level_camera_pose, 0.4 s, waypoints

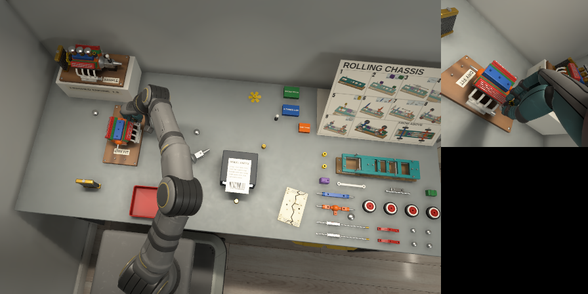R -283 1025 433, 0 100 -1, -97 1 26, 7, tips 12 27 104, 18 48 105, 3 45 105. Base. Camera 1153, 0 95 31, 100 0 0
R429756358500600499403501526007t500500500i500500500m500500500 B500500500

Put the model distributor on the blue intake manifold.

R414759365500600499400501504000t500509498i499496498m500496498
